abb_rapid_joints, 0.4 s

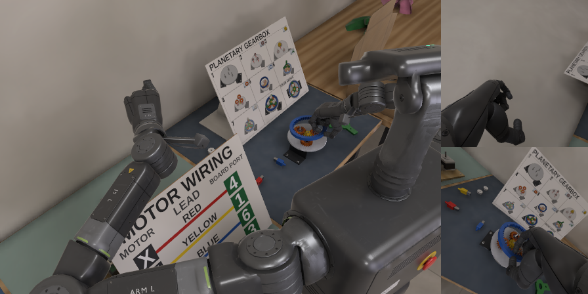R joints 70 83 -84 128 53 -48 42, 395 -303 95, 0 0 -100, 96 27 0, 2, tips 19 34 106, 20 56 108, 6 45 63, -10 43 56, -22 42 50. L joints 71 69 -61 131 20 -46 61, 518 206 344, 73 -14 -67, -62 28 -73, 29, tips 16 -16 107, 16 -77 107, 6 -43 74, -10 -40 66, -22 -39 59. Torso joints 297. Base. Camera -188 445 958, 59 -37 -72, -54 -84 0
T_ROB_R: MoveAbsJ [69.6,82.5,-84.4,127.6,53.0,-48.3,42.2], vmax, fine, tool0;
T_ROB_R: g_MoveTo 1.7;
T_ROB_R: Set_thumb [19.4,33.8,106.5];
T_ROB_R: Set_index [19.9,56.4,108.1];
T_ROB_R: Set_middle [6.2,44.6,62.9];
T_ROB_R: Set_ring [-10.0,42.9,56.1];
T_ROB_R: Set_little [-22.0,41.9,50.4];
T_ROB_L: MoveAbsJ [71.1,69.0,-60.7,130.5,20.4,-46.4,61.2], vmax, fine, tool0;
T_ROB_L: g_MoveTo 29.2;
T_ROB_L: Set_thumb [15.5,-16.1,106.8];
T_ROB_L: Set_index [16.0,-77.4,107.3];
T_ROB_L: Set_middle [6.0,-43.2,74.0];
T_ROB_L: Set_ring [-9.6,-40.4,65.6];
T_ROB_L: Set_little [-21.6,-38.8,59.2];
Set_torso [296.9];
Set_base [0.0,0.0,0.0];

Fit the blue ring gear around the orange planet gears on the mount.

T_ROB_R: MoveAbsJ [68.0,83.6,-84.8,129.0,47.1,-45.9,46.1], vmax, fine, tool0;
T_ROB_R: g_MoveTo 0.5;
T_ROB_R: Set_thumb [21.1,41.0,103.3];
T_ROB_R: Set_index [20.5,48.5,103.5];
T_ROB_R: Set_middle [6.3,44.6,62.9];
T_ROB_R: Set_ring [-10.1,43.1,56.0];
T_ROB_R: Set_little [-21.6,41.9,50.3];
T_ROB_L: g_MoveTo 29.6;
T_ROB_L: Set_thumb [15.4,-15.9,106.7];
T_ROB_L: Set_index [15.5,-77.3,107.2];
T_ROB_L: Set_middle [6.0,-43.4,73.5];
T_ROB_L: Set_ring [-9.6,-40.2,64.9];
T_ROB_L: Set_little [-21.4,-38.8,59.2];
Set_base [0.0,-0.1,0.0];
